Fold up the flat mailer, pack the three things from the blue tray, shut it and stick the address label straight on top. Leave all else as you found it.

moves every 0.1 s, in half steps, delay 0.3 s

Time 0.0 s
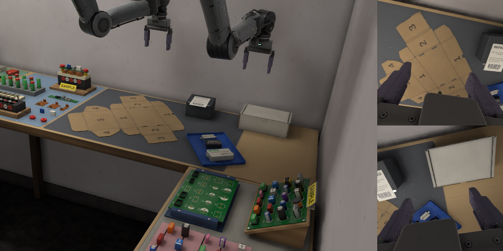C525 R584620660500600500595500469094e536578585 L474614695500600500595500469094e419577626

hold
B496502500
B487509500
B475517500
B464524500
B457529500
B453532500
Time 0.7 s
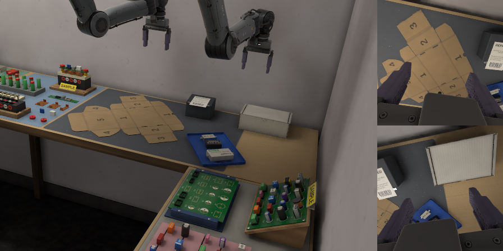C525 R579620656500600500595500469094e531578581 L469614692500600500595500469094e414577622

B453532500
B456530500
B463525500
B473518500
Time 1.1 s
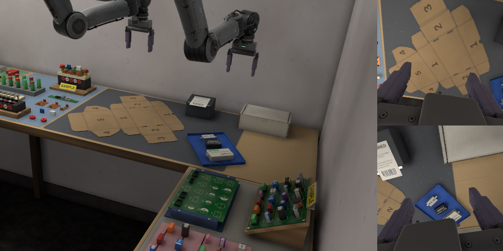C525 R560620641500600500595500469094e512578567 L450614676500600500595500469094e395577607

B485510500
hold
hold
hold
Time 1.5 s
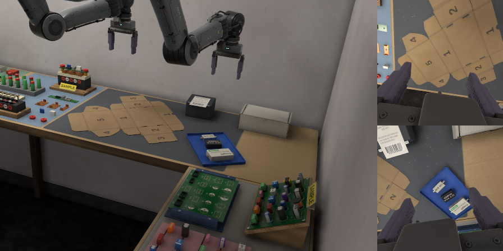C525 R547621631500600500595500469094e500578557 L438614667500600500595500469094e383577597

hold
hold
hold
R500502500 L500502500
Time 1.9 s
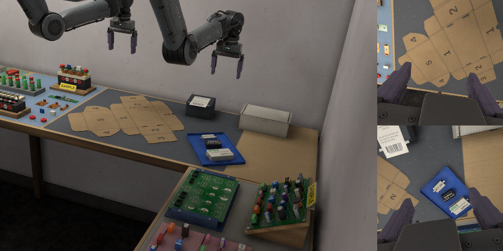C525 R548620632500600500595500469094e501578557 L438614667500600500595500469094e383577598

R500512500e500512500 L500512500e500512500
R500528500e500528500 L500528500e500528500
R500540498e500540500 L500542498e500540500
R500548500e498542500 L500548500e500542498
R500548500e498542500 L500548500e500542498
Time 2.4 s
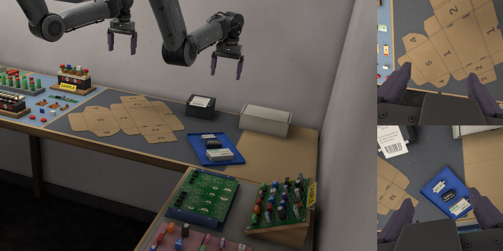C525 R548624632500600500595500469094e500581557 L438617667500600500595500469094e383580597

R500546500e498542500 L500544500e500542500
R500542500e500542500 L500540500e500542500
R500540500e500542500 L500540500e500542500
R500540502e500540500 L500542500e500542500
